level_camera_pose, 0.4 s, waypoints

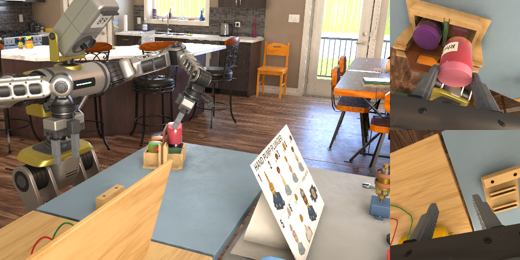R -357 432 1168, 1 100 0, 49 0 87, 58. L -64 460 1645, -46 89 3, -7 0 -100, 54. Base. Camera 629, 1 28 96, 100 -2 0
R411608542501600500549500587058 L484615661454589503493500400054 B500500500

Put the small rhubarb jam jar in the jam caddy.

L483627661454589503493500400040
